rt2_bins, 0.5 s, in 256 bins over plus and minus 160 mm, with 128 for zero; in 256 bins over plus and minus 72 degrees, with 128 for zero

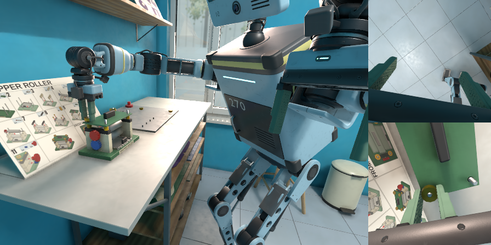R 661 -209 147, 0 0 -100, -72 69 0, 25. L 350 394 267, 19 8 -98, 1 -100 -8, 110. Base. Camera 633 557 370, -40 -86 -32, -91 41 4

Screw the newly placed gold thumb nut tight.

0 128 128 128 128 128 139 162 128 128 128 128 128 128 0 128 128 128
